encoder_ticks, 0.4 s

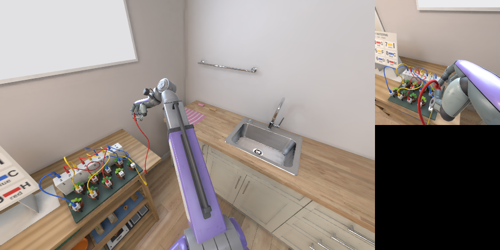R joints 21 120 94 47 -96 -4, 596 -24 1338, -12 59 -80, 98 21 0, 0, tips 17 37 103, 19 60 104, 7 32 69, -8 29 63, -17 31 56. Torso joints 700. Base. Head -40 36. Camera 23 114 1696, 62 -52 -59, -64 -77 0
2285,3417,94,2583,953,2002,0,17,37,103,19,60,104,7,32,69,-8,29,63,-17,31,56,700,0,0,2048,1595,2460

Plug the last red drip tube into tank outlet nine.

2285,3416,94,2583,953,2002,0,19,46,99,21,49,98,7,32,69,-9,29,62,-16,31,57,700,21,-102,2048,1595,2460
